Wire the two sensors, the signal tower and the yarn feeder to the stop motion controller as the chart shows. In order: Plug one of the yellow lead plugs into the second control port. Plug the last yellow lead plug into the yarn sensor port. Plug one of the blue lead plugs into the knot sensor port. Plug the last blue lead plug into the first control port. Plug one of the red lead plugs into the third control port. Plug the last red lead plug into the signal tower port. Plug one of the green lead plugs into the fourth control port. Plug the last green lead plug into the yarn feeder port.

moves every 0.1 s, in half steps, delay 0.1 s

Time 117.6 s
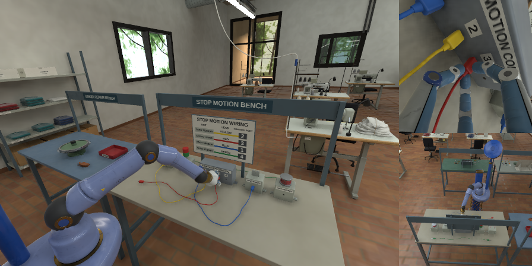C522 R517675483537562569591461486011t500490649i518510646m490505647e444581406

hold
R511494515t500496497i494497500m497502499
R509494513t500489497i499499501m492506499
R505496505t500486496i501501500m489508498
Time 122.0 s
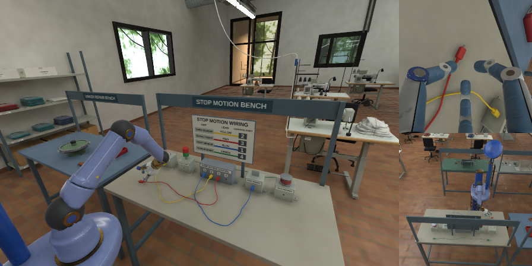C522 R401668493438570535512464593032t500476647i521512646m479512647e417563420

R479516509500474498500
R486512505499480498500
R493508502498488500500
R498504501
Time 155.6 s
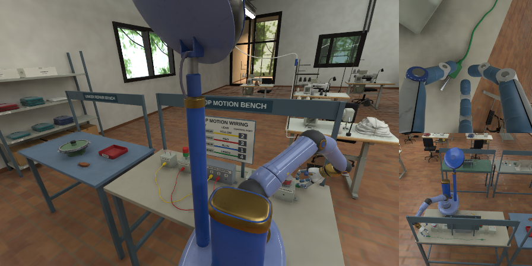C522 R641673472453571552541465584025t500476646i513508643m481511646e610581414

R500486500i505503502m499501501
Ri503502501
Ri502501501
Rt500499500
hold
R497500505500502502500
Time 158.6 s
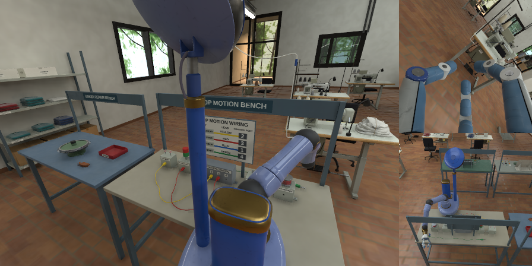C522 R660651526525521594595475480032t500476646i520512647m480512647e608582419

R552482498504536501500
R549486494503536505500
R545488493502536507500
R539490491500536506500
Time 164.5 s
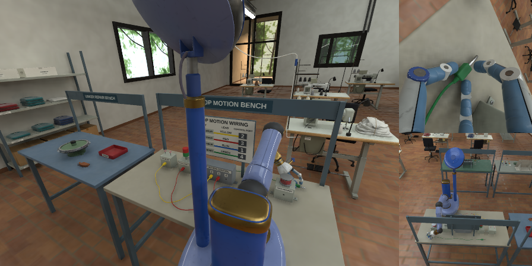C522 R639681473556571457475465410029t500479646i520512647m480512646e583581444

Rt500505498i492495496m507495497
Rt500513493i480488488m519488489
Rt500520487i474485479m527482478
Rt500521488i477487483m526482480
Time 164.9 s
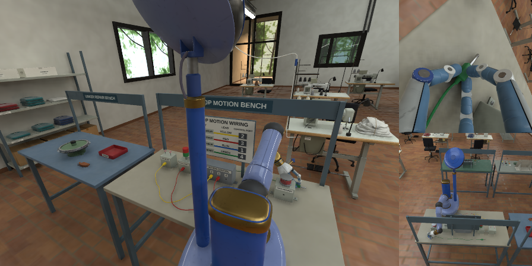C522 R639682473556571457475465410010t500485644i507504642m487510645e583582444

Rt500518490i485491489m523483482
Rt500520488i485492490m525481480
Ri486492491
hold
R500500500
R502496500
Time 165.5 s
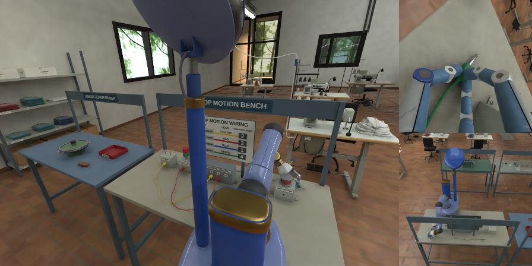C522 R639682473556571457475465410007t500486644i504502640m488509645e583582444

R502488500m525480479
R504476501
R506470501t500515492i494496496m518482485
R504470501t500514493i496497498m516483487
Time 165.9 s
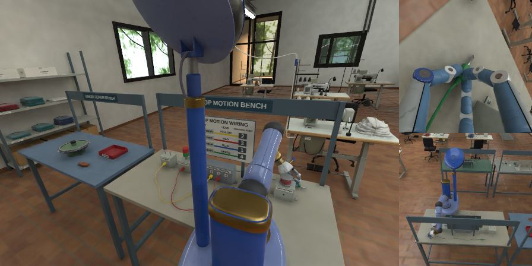C522 R640679473556571457475465410006t500486644i503502640m488509645e583580443

R504476501
R502482500m516483487
R502490500
hold
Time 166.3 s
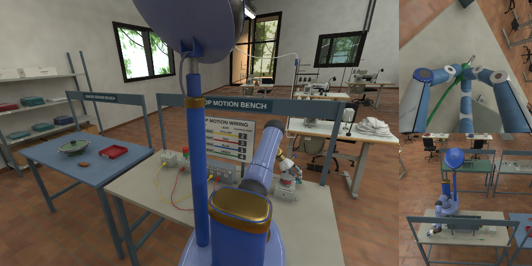C522 R641674473556571457475465410007t500485645i503502640m487509645e583577441

hold
R500498500t499515492i496498498m516482487
R500490498499498498500
R503480495497496495500
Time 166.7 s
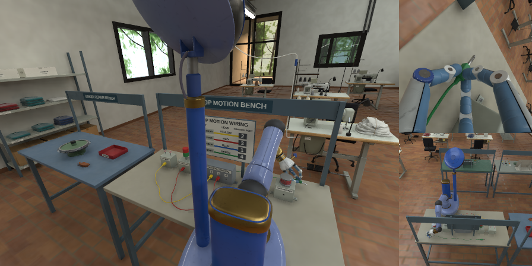C522 R641673473556571457475465410007t500485645i503502640m487508645e583577441

R511466488496492493500t499516491i498499499m516482486
R519454480492488490500
R524448469491480487500
R528448464491476485500
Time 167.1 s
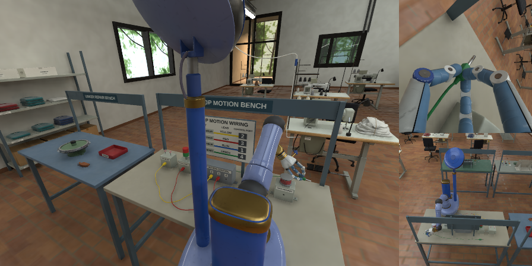C522 R644665470563565459480462410007t500485645i503502640m487508645e581572439

R528454462491472485500t499517491i499499500m517481486
R530460462493470486500
R530464462493472486500
R530466462494472484500
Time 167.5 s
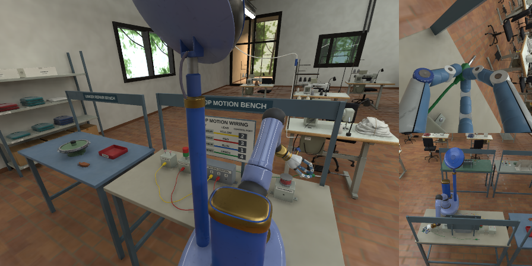C522 R651655462578556471495459409007t500485645i503502641m487508645e577561432

R530468464496470484500t499517490m517480485
R530468464496470484500t499517490i500499500
R532466463496470483500
R535462466498470483500t499517490i500500501
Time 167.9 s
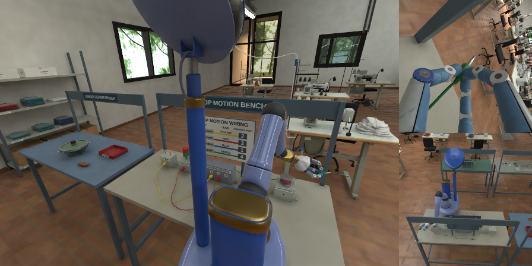C522 R658648455589545488510455411007t500485645i504502641m486508645e574554426

R538456470499470481500t499517490
R540450473501472480500t499517490m517480484
R544446480501472480500t499520488i496498497m520478481
R549444485501474480500t499522487i493496495m523477479
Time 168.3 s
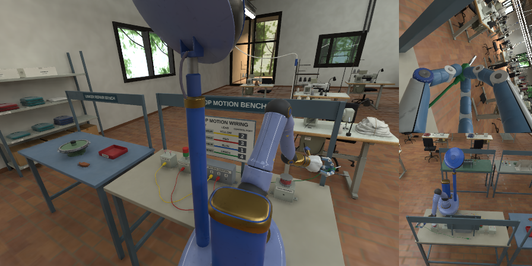C522 R667637449595532508523453415008t500485645i505502642m487508645e574548418

R552440488503474478500t499524485i490495493m525476476
R553438493505476479500t499524485
R552436497505476479500t499523485i492495494
R549434500506476477500t499522486i493496495
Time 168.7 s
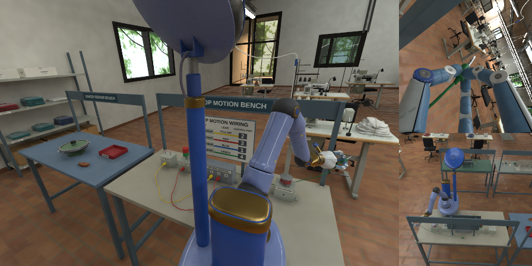C522 R678624448595517525531451418007t500485645i504502641m487508645e577546411

R543432500508478477500t499522486m524476476
R537428501507478479500t499522486
R527422500509476480500t499522486
R518420500509476482500t499522486i494496496m523476477
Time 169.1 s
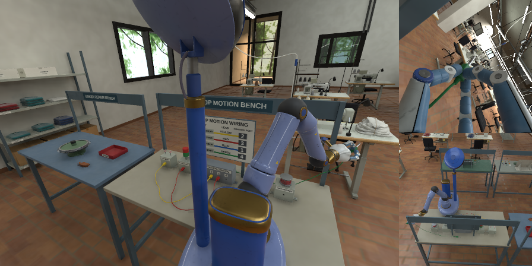C522 R687609449591501541536450421007t500485645i504502641m487508645e581545405

R510416500509476482500t499522486
R506416500509478482500t499522486
R505414497510478484500t498522487m524475477
R502414499510478486500t498520488i498498498m521476479
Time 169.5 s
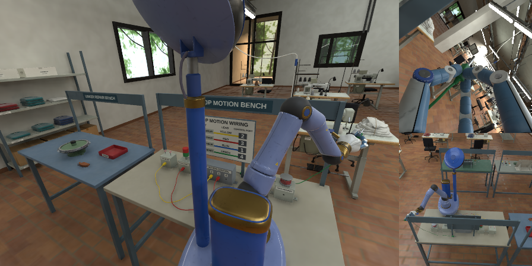C522 R688590449582486556543450424007t500485645i504502641m487508645e580543398

R500416498509480488500t498521487i496498497m522476478
R500414498511482488500t498520488i498499499m521476479
R502416499511482488500t498516491i503501502m517480485
R502416499509482488500t498517490i501500501m518480484
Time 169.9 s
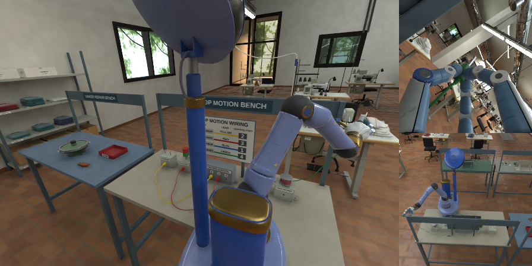C522 R688572449572475565549452427007t500485645i504502641m487508645e578541393

R502416499509482490500t498518490i503501502
R500414498511480490500t498519489i499499500m519479483
R500414500510480492500t498518490i500499500m518480484
R498416500510482492500t498519489i498498499m519479483
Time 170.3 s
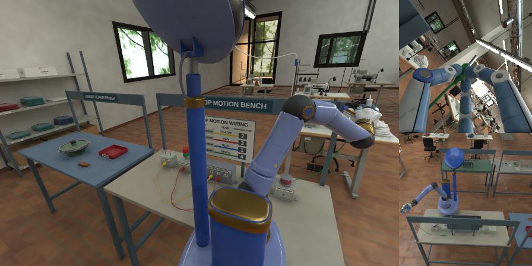C522 R688553449559465573556453432008t500485645i506503642m487508645e578540390

R494416499510484492500t498521487i495497497m522478480
R492418498510484492500t498523485i492495494m524477477
R488418499510484494500t498524485i491495494m525476476
R483420502510484494500t498523486
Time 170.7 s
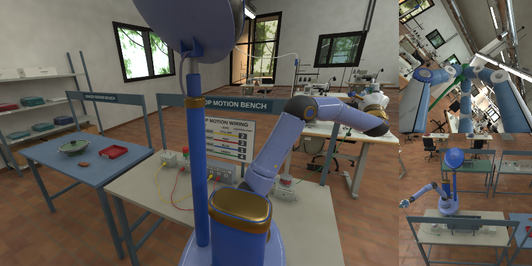C522 R687535449548457577562455436007t500486644i505502642m487508645e579540388

R479420501510484494500t498521487i493496495m523476478
R478420499510484494500t498521487i493496496
R473422500510484494500t498520488i496498498m521477480
R467424498509482496500t498522486i494497496m524476477
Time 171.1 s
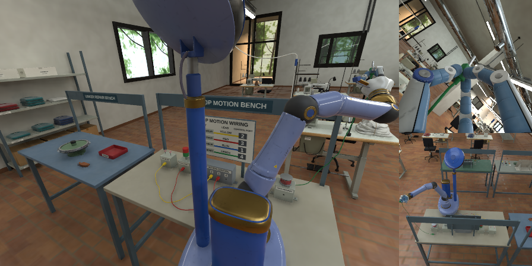C522 R682517449537451579568457441007t500485644i504502641m487508645e578540387

R460428494507480498500t498523485m524475476
R453436490507480498500t498523486m524475477
R443448482505478497500t498519489i497499499m520477481
R438460476502478499500t498520488i496498498m521476480
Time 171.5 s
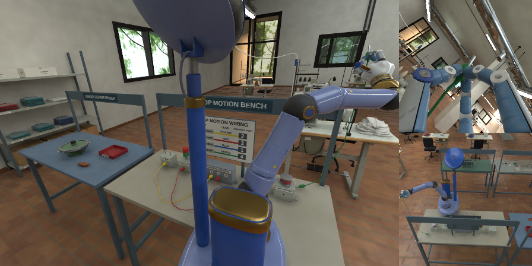C522 R672502448524446581576458450007t500486644i504502641m487508645e577539386

R434470467502480499500t498519488i499500499m520477481
R433480463502482499500t498522486i496498497m523476477
R439488462500484500500t498523485i494497497m525475476
R449494467500486500500t498523485m524475476
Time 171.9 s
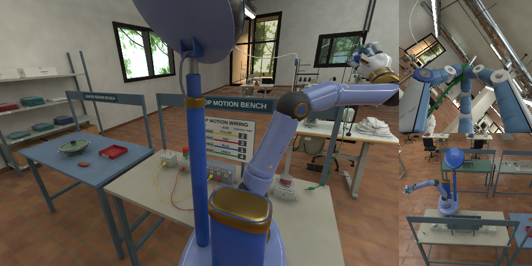C522 R658497440512445583582459460007t500486644i505502641m487508645e570536383

R463496476t498521487m522475478
R477498486500494498500t498521487i495498497
R489500493t498519489i498500499m520477481
Rt498515492i502502501m515481486
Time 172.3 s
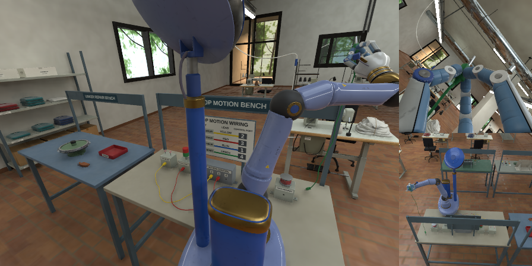C522 R650496436507445583584458465007t500485644i504502641m487508645e564534381

Rt498516491m516480485
Rt498517490m518479484
Rt498517490
Rt498517490i499500500 B498500500
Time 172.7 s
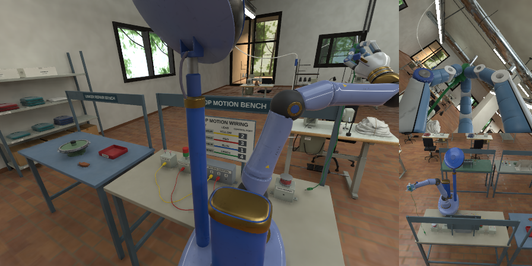C522 R650496436507445583584458465009t500485644i506503642m487508645e564534381

Rt498517490i499499500 B491501500
R499498498t498517490 B480503500
Rt498517490 B469504500
Rt498517490i499499499 B459505500
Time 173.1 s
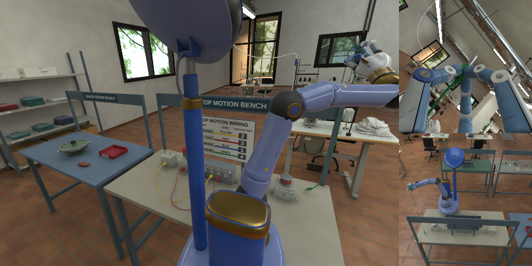C522 R647496431507445583584458465008t500485644i506503642m487508645e562534377

Rt498517490 B451506500
Rt498517490 B444507500
Rt498517490 B439507501
Rt498517490 B435508501
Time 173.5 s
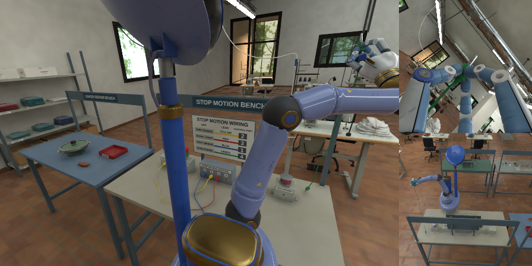C522 R635496412507445583584458465008t500485644i506503642m487508645e551534359

Rt498517490 B434508500
Rt498517490 B434508500
Rt498517490 B437507500
Rt498517490 B441507500
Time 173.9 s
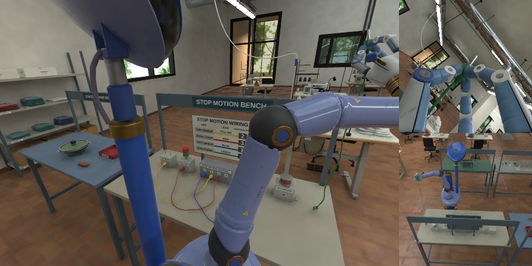C522 R620496387507445583584458465008t500485644i506503642m487508645e536534335

Rt498517490 B448507500
Rt498517490 B456506500
Rt498517490 B464504500
Rt498517490 B476502500
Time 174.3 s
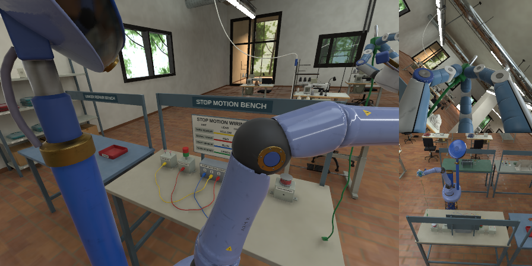C522 R608496369507445583584458465008t500485644i506503642m487508645e524534316

Rt498517490 B487502500
Rt498517490
Rt498517490i498499499
Rt498517491
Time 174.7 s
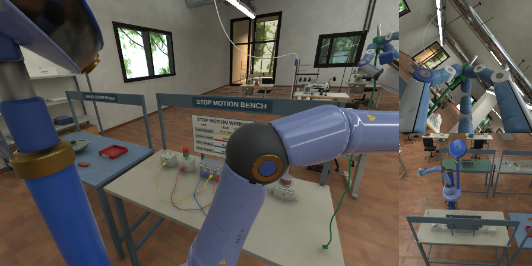C522 R606496365507445583584458465008t500485644i506503642m487508645e520534310

Rt498517491
Rt498517490
Rt498517490
Rt498517490
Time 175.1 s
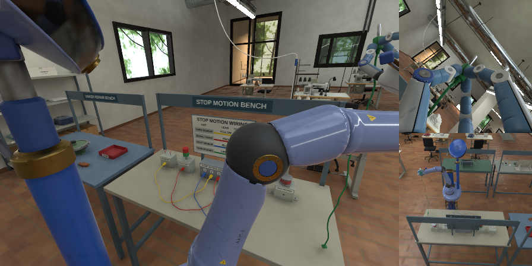C522 R606496365507445583584458465008t500485645i506503642m487508645e520534310

Rt498517490
Rt498517490
Rt498517491
Rt498517491
